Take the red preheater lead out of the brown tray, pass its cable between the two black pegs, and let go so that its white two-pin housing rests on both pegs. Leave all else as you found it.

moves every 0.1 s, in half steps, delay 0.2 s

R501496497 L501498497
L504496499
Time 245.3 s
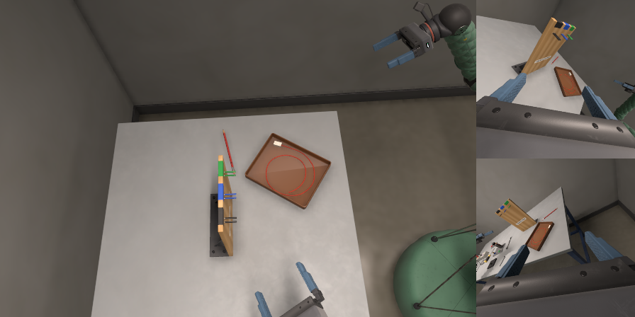C563 R594732450411536474489539591110e717811487 L510727286464534587578460548110e603770158

L509492510503504503500e494500506
L516484524506508505500e492496507
L523478541508512506500e485490513
L532472555512516511500e485484511
L542464566516520512500e480478515
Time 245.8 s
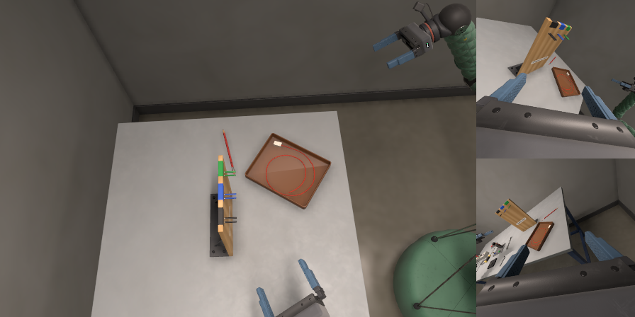C563 R594732450411536474489539591110e717811487 L512725290467531589581460543110e602768159

L548460573519520513500e478478517
L554456579523520514500e474470523
L555454581525520513500e475466521
L552454578526516511500e475460521
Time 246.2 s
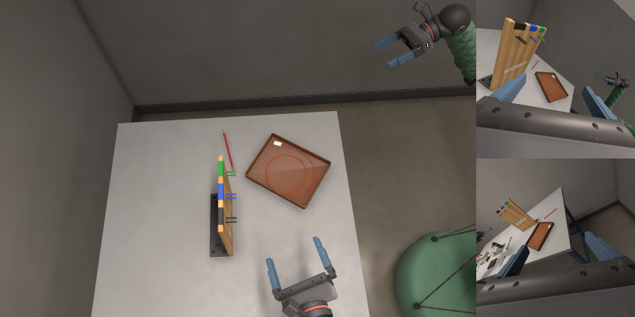C563 R594732450411536474489539591110e717811487 L520718304477519595589464529110e599764160

L547456575526510509500e474456523
L541464571525504507500e474456525
L531472564523498505500e476454524
L519482555518492503500e479454521
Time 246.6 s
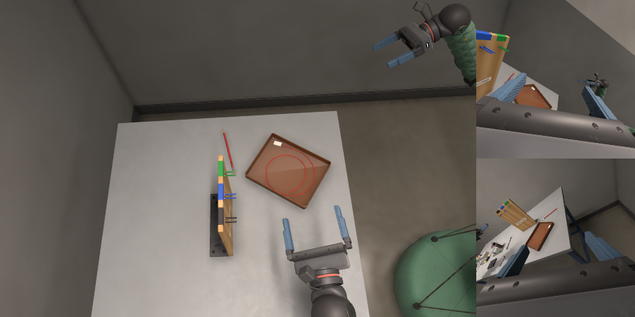C563 R594732450411536474489539591110e717811487 L531708324488496599594468510110e593750165

L509494549513486500500e480452523
Re502496499 L499506542508482498500e484448522
L494518533501478497500
L484532524494476495500
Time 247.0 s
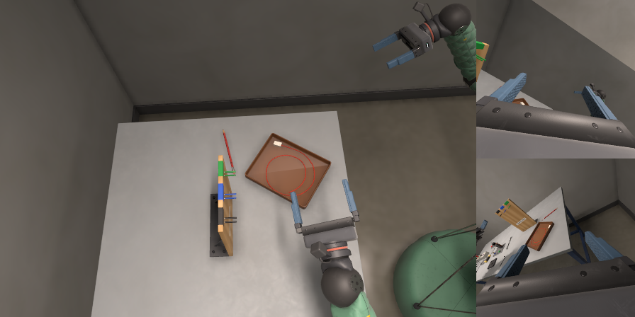C563 R594732450411536474489539591110e717810487 L534706337481484597594468513110e589738169

L484534516492476496500e492454515
L484538509491476497500e492466515
L482542504486478496500e493466517
L487536500486482496500
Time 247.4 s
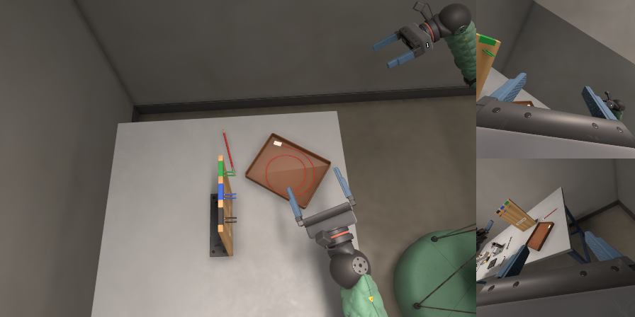C563 R594732450411536474489539591110e717811487 L531713342463489592589466531110e588728171

L491530497489484497500
L492522494491488499500e497480509
L496512495494494500500e496494508
L499506496
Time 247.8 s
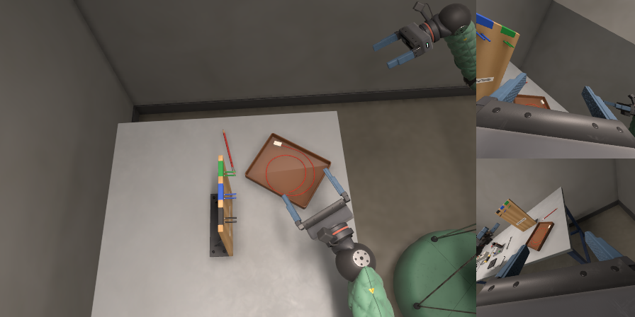C563 R594732450411536474489539591110e717811487 L528721343451498587583468546110e588721173

L501498497
hold
hold
hold
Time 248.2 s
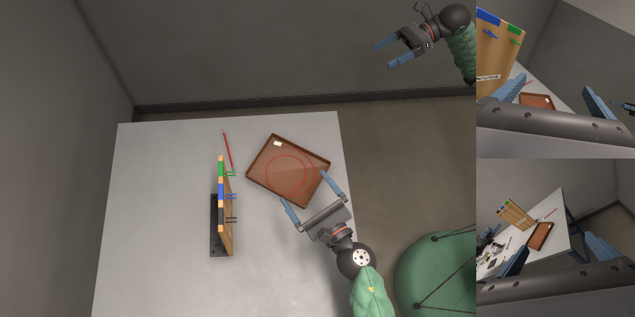C563 R594732450411536474489539591110e717811487 L527723342450500586582469548110e588721173

hold
L503496497
L505494494
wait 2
L501498502499498498494
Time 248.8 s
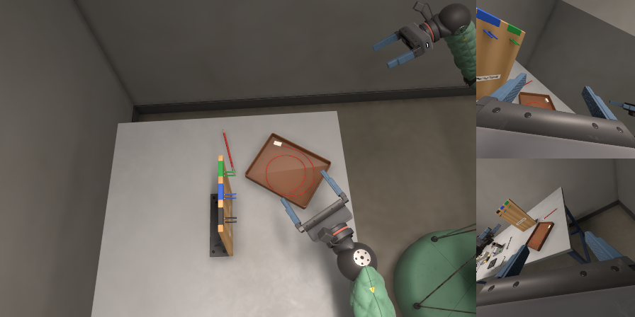C563 R594732450411536474489539591110e717811487 L527723342450500586582469548110e588721173

L500506519492496496500
L498516540483494493483
L496524560475492489500
R504498499 L495530569471488488488
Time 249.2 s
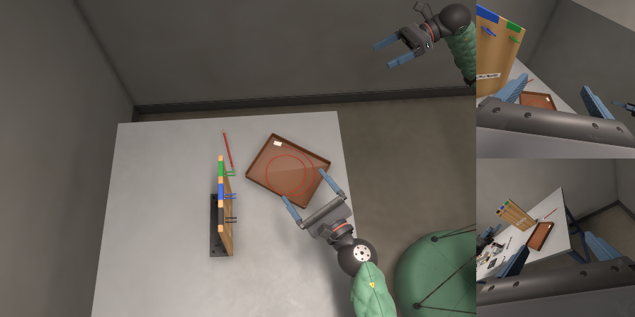C563 R594732450411536474489539591110e717811487 L527724345448504585580469550094e587717175

L493536578466486486500
L490540581465486484487e491374643
L489544585464484484500e486412649
L490550587461484483488e482440657
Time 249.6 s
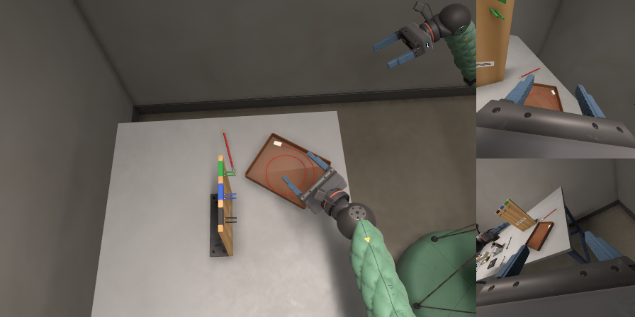C563 R594732450411536474489539591110e717811487 L524733364442532575571475565068e584683204

L490554589461486483500e493442670
L492556588464486484490e506440678
L491560583466486486500e508462676
L488562573469488487495
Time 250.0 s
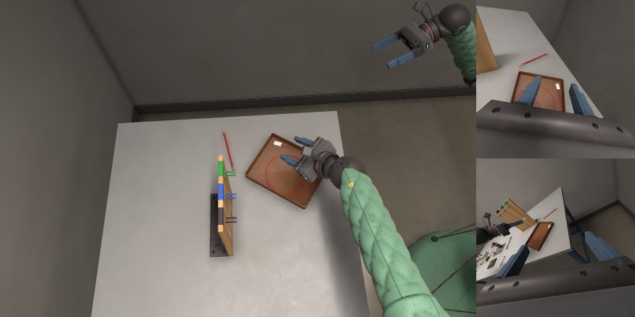C563 R594732450411536474489539591110e717811487 L521746384441558556561487578046e583669238

L483568560473490488500
L483566545480492490500
L486556528487494493500
R501494496 L490544516493496498500e488536556
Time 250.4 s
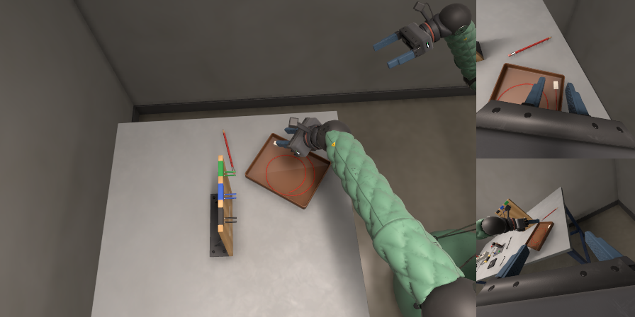C563 R594732450411536474489539591110e717810487 L517761399444573538554498584041e582671265

L495524506496498499500
L501504502
L501496497
hold
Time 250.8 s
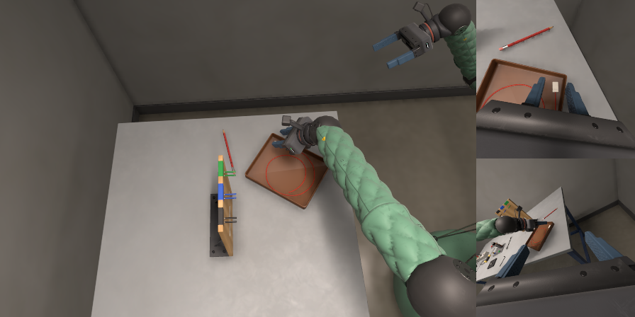C563 R594732450411536474489539591110e717810488 L515768401444576534552500585041e581674271

hold
R502498499
hold
R503496497 L501496497
hold
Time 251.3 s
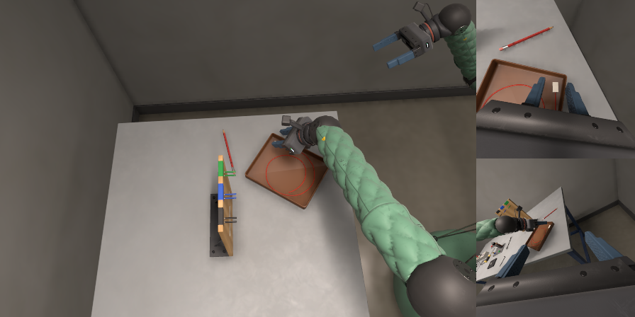C563 R594732450411536474489539591110e717810488 L515768401444576534552500585041e581674271

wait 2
L500504500500500500482
L498512501
L497518503
L497520503500502500500
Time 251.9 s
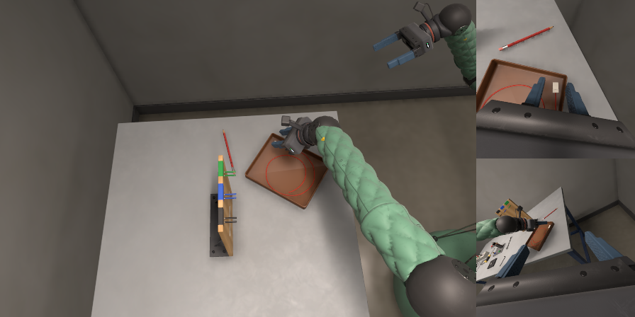C563 R594732450411536474489539591110e717810488 L515769401444576534552500585039e581675271

L497518503
L496516501
L496516501
L497516503e495520523
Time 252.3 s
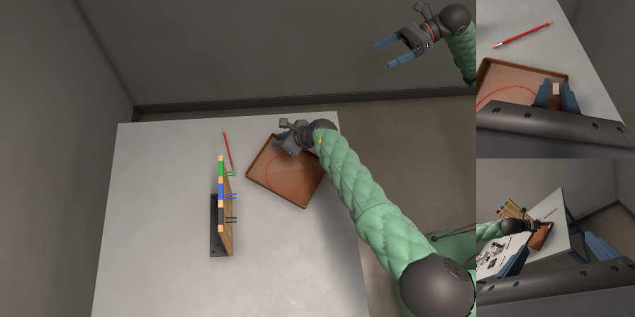C563 R594732450411536474489539591110e717810488 L513774402445576535553500585023e579679273

L497516503
L499514504
L499512503
L498506501
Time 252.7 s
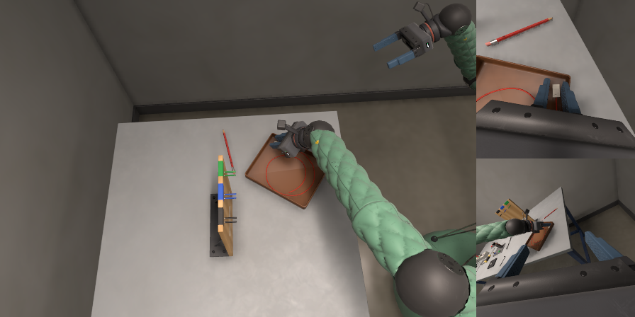C563 R594732450411536474489539591110e717810487 L512779404445576534553500585023e578681275

L499502498
hold
hold
L501496497501500502477
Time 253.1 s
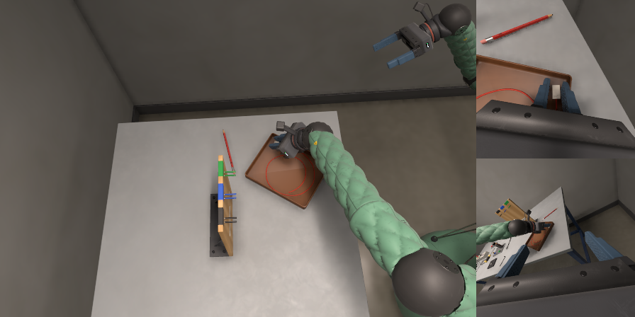C563 R594732450411536474489539591110e717810488 L512780404445576535553500585023e577682276

hold
L502498499
hold
hold
hold
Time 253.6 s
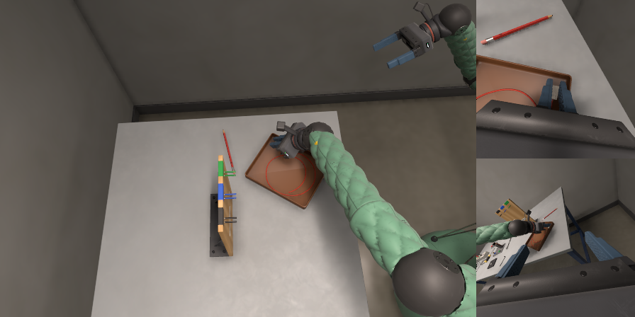C563 R594732450411536474489539591110e717810487 L512780404444575535553500585013e578682276

L509470489
L517438480
L519408469502498499500e518456471
L518392459500494500500e525446465
L514384452501494502500e524448457
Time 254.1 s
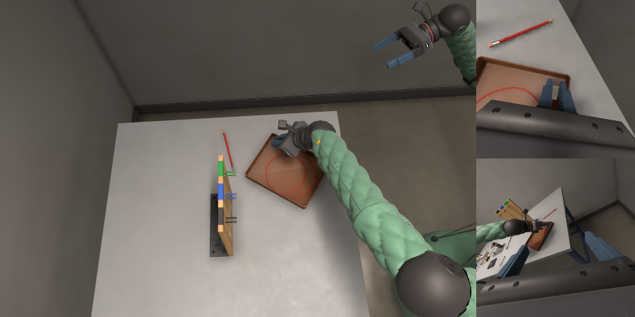C563 R594732450411536474489539591110e717810488 L514772401444575535553500585013e581674270

L511384448501494502500e525450452
L505386442501494502500e527454452
L504382440501492502500e528458449
L503380436501492504500e530460449
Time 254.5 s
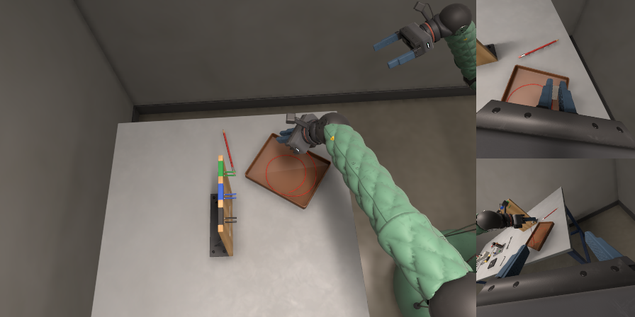C563 R594732450411536474489539591110e717810487 L517747391441574533549500587013e588660258

L500384435501492504500e530462450
L498386434501492504500e529468451
L495388430501490502500e527472454
L494388427501490502500e529474453
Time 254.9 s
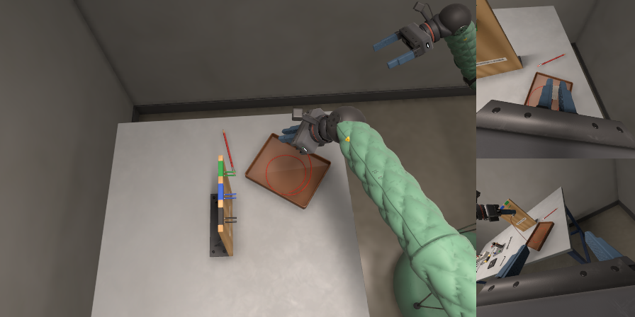C563 R594732450411536474489539591110e717810487 L517724379438572530544500590013e595652247

L494388428501490504500e528476457
L492390427501490504500e529478459
L490392423501490504500e527482460
L490396423501490504500e524486463
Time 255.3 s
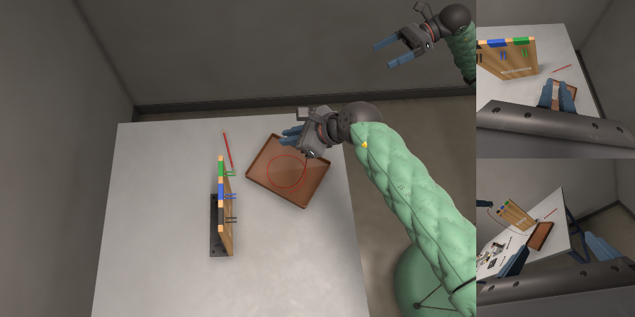C563 R594732450411536474489539591110e717810487 L515697362434571526537501593013e605643231

L488392422501490504500e525486467
L485394419499490504500e524488469
L485396419500490506500e523490472
L484400417502490506500e521490474
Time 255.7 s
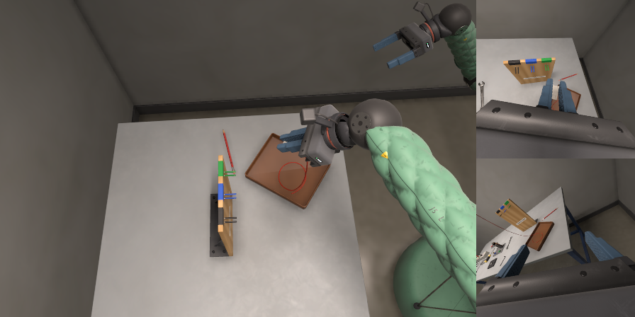C563 R594732450411536474489539591110e717810487 L513677347431569522531501595013e611640223

L484398415501490504500e520492477
L481400414501488504500e515494481
L479404412502488506500e512496486
L477406409502490506500e512496486
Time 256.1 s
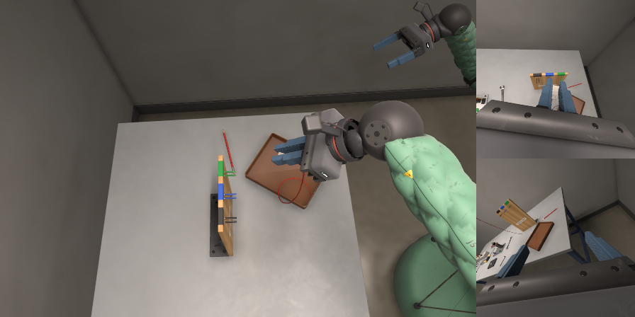C563 R594732450411536474489539591110e717810487 L509655329427566517524501597013e618637214

L478410410501490504500e510498491
L478412410501490504500e505498494
L477420413501490504500e501498497
L478432423501490504500e499500503
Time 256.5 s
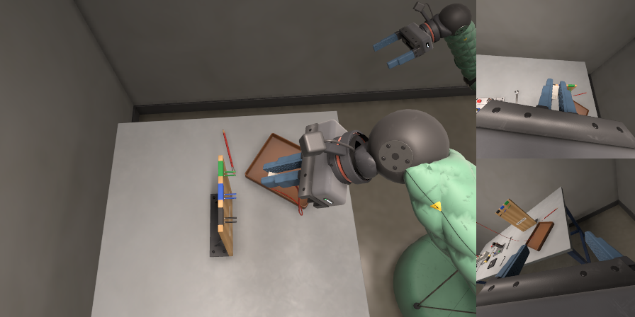C563 R594732450411536474489539591110e717811487 L503632307424564511515500599013e623636208

L484452444501492504500e496500508
L492472467
hold
hold
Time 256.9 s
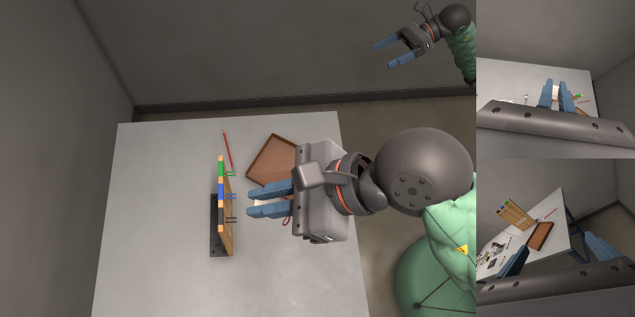C563 R594732450411536474489539591110e717811487 L498619293422562507509500600013e624635206

hold
hold
hold
hold
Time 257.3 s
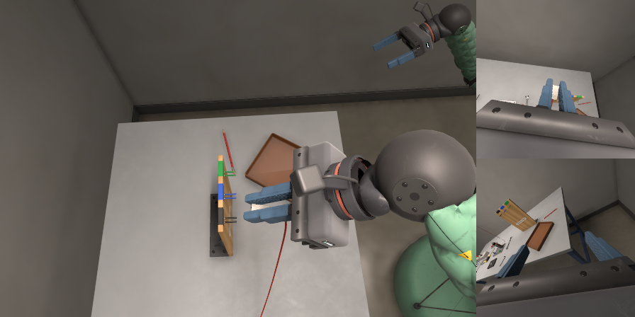C563 R594732450411536474489539591110e717811487 L498619292422562507509500600013e624635206

L505498496
hold
hold
hold
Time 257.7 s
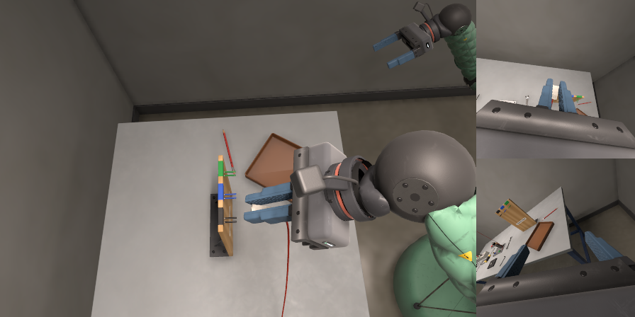C563 R594732450411536474489539591110e717811487 L498619292422562507509500600013e625635206

hold
hold
hold
hold
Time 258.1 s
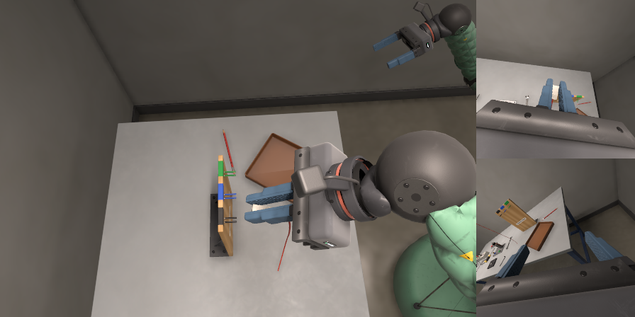C563 R594732450411536474489539591110e717811487 L499619292422562507509500600013e625635206

L503496497
hold
hold
hold
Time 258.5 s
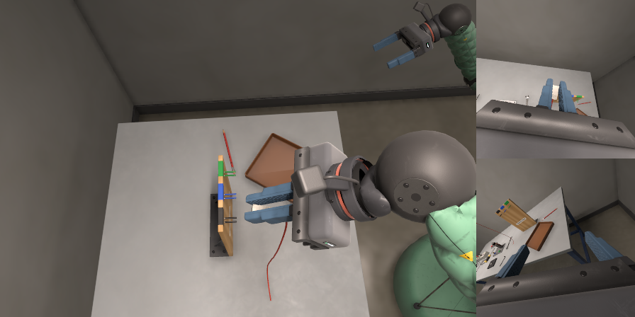C563 R594732450411536474489539591110e717811487 L499619292422562507509500600013e625635206

hold
hold
hold
hold
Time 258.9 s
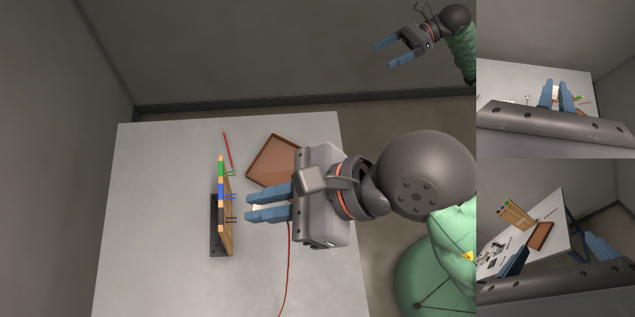C563 R594732450411536474489539591110e717811487 L499619292422562507509500600013e625635206

hold
hold
hold
hold
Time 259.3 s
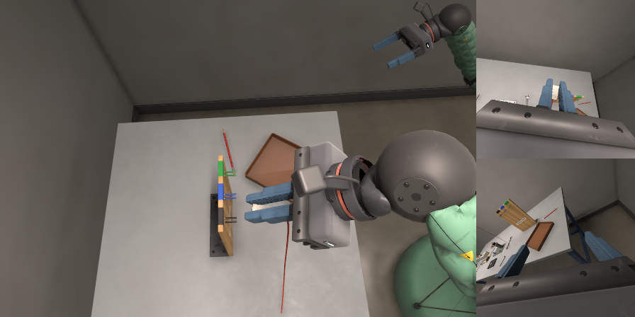C563 R594732450411536474489539591110e717811487 L499619292422562507509500600013e625635206

hold
hold
hold
hold
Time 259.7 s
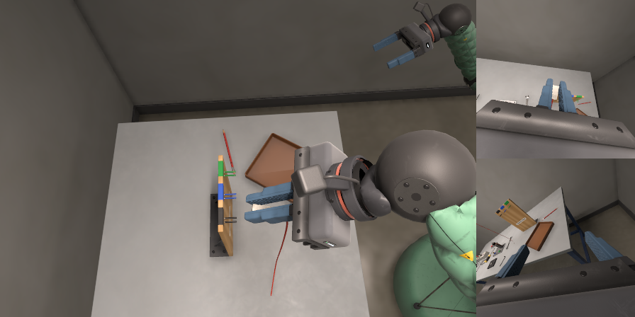C563 R594732450411536474489539591110e717811487 L499619292422562507509500600013e625635206

hold
hold
hold
hold
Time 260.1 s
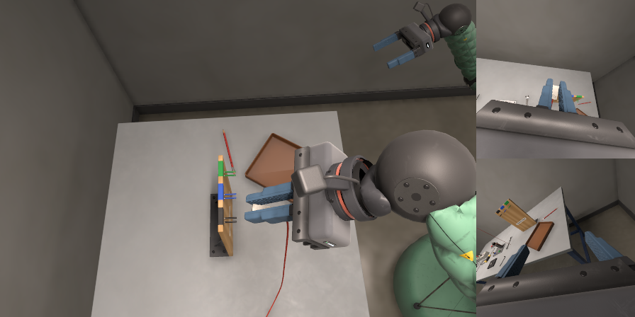C563 R594732450411536474489539591110e717811487 L499619292422562507509500600013e625635206

hold
hold
hold
hold
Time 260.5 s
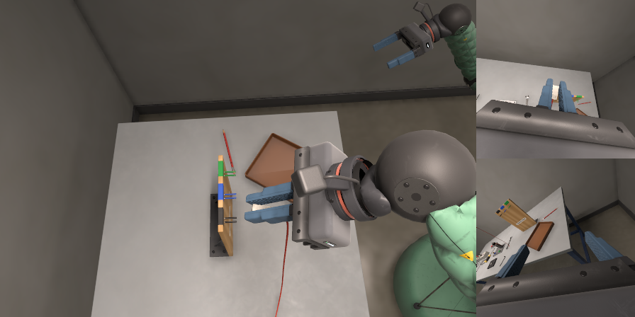C563 R594732450411536474489539591110e717811487 L499619292422562507509500600013e625635206

hold
hold
hold
hold
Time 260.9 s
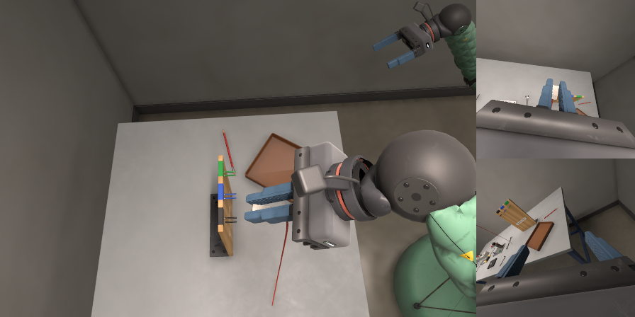C563 R594732450411536474489539591110e717811487 L499619292422562507509500600013e625635206

hold
hold
hold
hold
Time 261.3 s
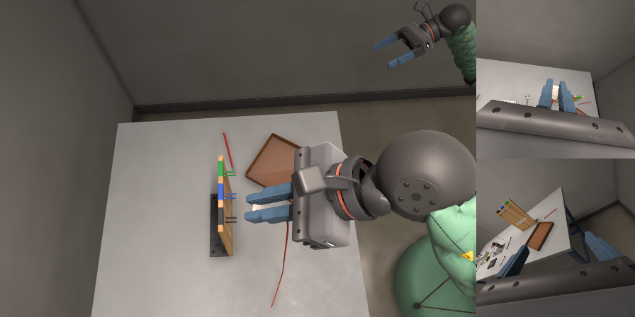C563 R594732450411536474489539591110e717811487 L499619292422562507509500600013e625635206

hold
hold
hold
hold
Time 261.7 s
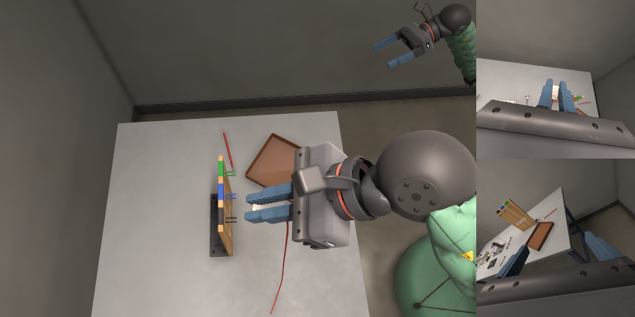C563 R594732450411536474489539591110e717811487 L499619292422562507509500600013e625635206

hold
hold
hold
hold
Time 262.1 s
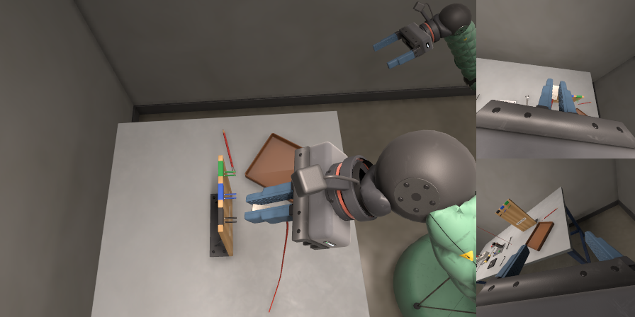C563 R594732450411536474489539591110e717811487 L499619292422562507509500600013e625635206

L501522497500500506500
L501550497500500515500
L499572498500498521500e507512462
L500582500502498525500e503516463
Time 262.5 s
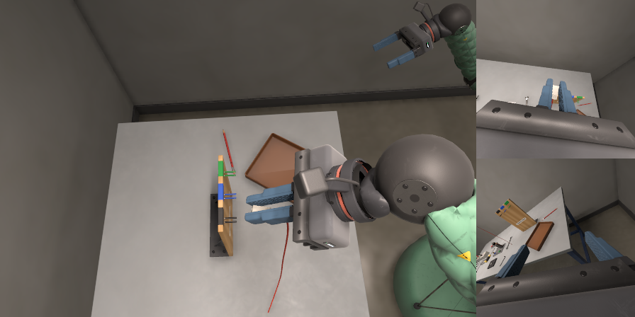C563 R594732450411536474489539591110e717811487 L498623293420559507509500600013e625636205

L502596506501498529500e482538455
L501606508501498531500
L497610511502498533500
L500604515503498535500
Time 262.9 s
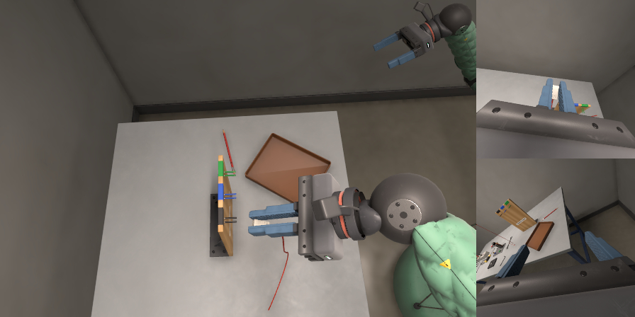C563 R595732450411536474489539591110e717811487 L498643294409541505506502600013e626640194

L502602520501498537500
L503602522502496539500
L502600525502496539500
L500602527502498539500e424550532
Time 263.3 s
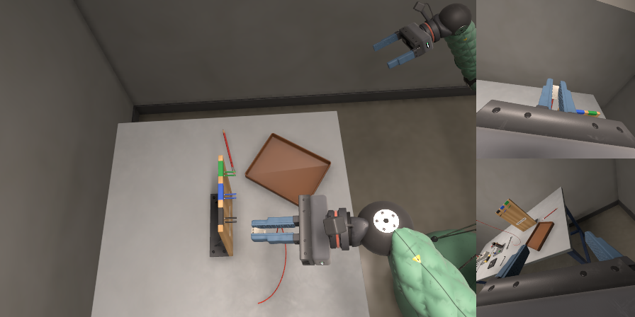C563 R594732450411536474489539591110e717811487 L498667298401515504504502600013e621648188

L500600532501498542500e418552547
L501594537501496544500e411558564
L497594545502496546500e406566580
L494588546503496543500e409568590
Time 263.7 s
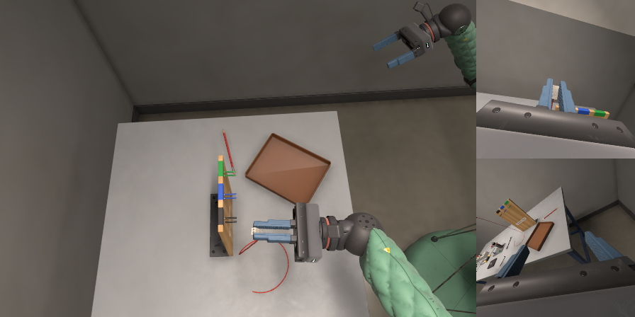C563 R594732450411536474489539591110e717811487 L497692306402481501501502600013e601661196

L489576543502496539500e420562592
L485560540501496535500e429562588
L482542537500498527500e439570566
L481524527502498518500e451570538
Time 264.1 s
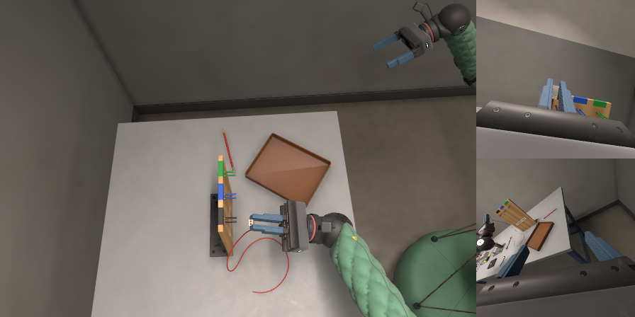C563 R594732450411536474489539591110e717811487 L494710317412453499498501600013e585674214

L489508512e471548520
hold
hold
hold
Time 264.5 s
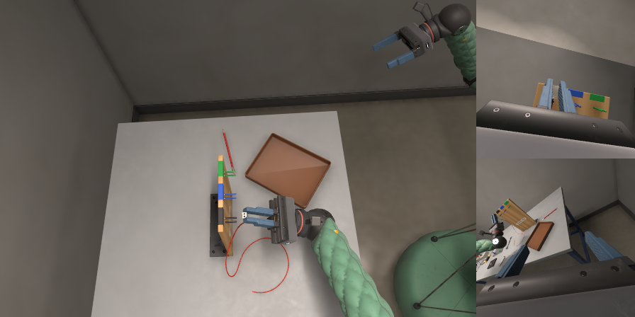C563 R594732450411536474489539591110e717811487 L491714321416446497497500600013e579683218

hold
L499500498
L499500496
L497498497
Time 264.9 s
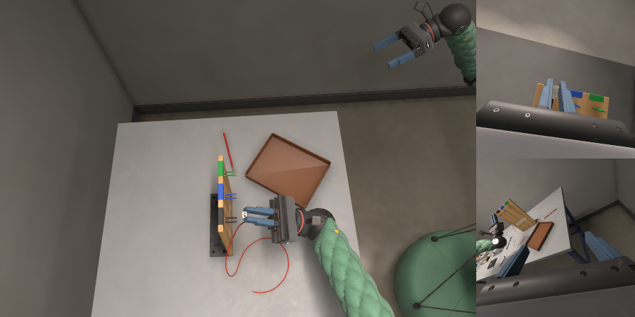C563 R594732450411536474489539591110e717811487 L492714321416446498497500600013e579683218

hold
hold
L493496498499500504500e488520508
L482496497e483532505
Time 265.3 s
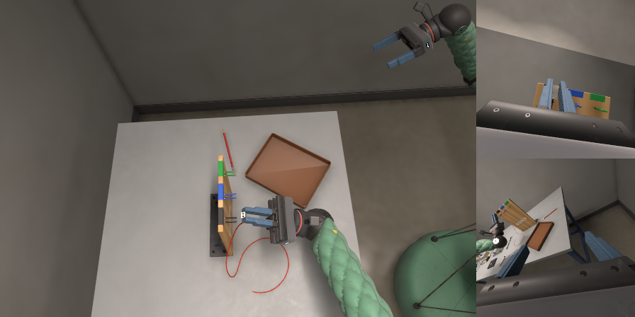C563 R594732450411536474489539591110e717811487 L491714321416446498497500600013e579683218

L477498495501498502500e484536501
L477496495e486534502
L476500497e487528506
L478498497
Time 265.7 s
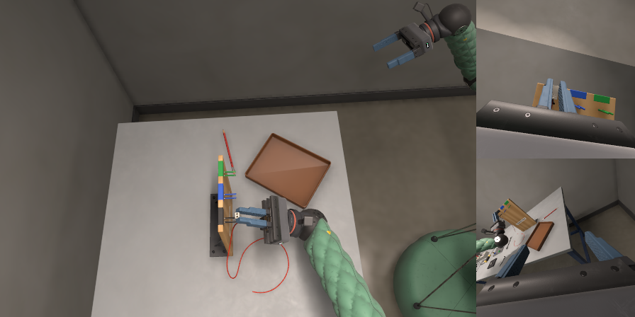C563 R594732450411536474489539591110e717811487 L487714320417444497496500600013e577687217

L484500497
L486502496
L492502496
L497502499
